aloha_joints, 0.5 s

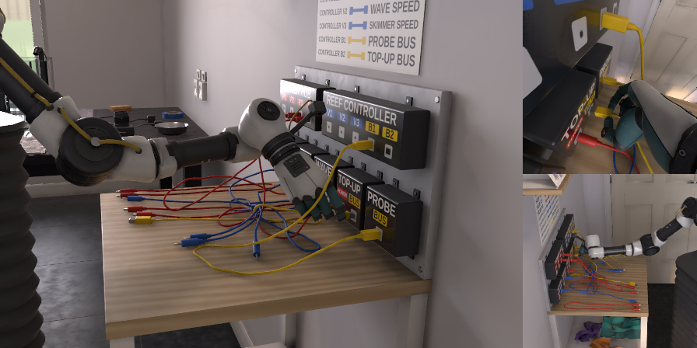R joints 24 32 67 -17 -82 119, 474 -630 53, 40 -27 -88, -50 -86 4, 4, tips 17 33 107, 20 59 109, 6 45 63, -10 43 56, -22 42 51. Torso joints 365. Base. Camera -252 -1156 373, 69 68 -26, 70 -71 1
[0.427, 0.565, 1.170, -0.292, -1.435, 2.083, 0.04, 0.017, 0.033, 0.107, 0.020, 0.059, 0.109, 0.006, 0.045, 0.063, -0.010, 0.043, 0.056, -0.022, 0.042, 0.051, 0.365, 0.000, 0.000, 0.000]

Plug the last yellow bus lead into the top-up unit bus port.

[0.439, 0.560, 1.153, -0.299, -1.427, 2.081, 0.00, 0.019, 0.047, 0.100, 0.021, 0.044, 0.100, 0.006, 0.045, 0.063, -0.010, 0.044, 0.055, -0.021, 0.042, 0.051, 0.365, 0.000, 0.000, 0.000]
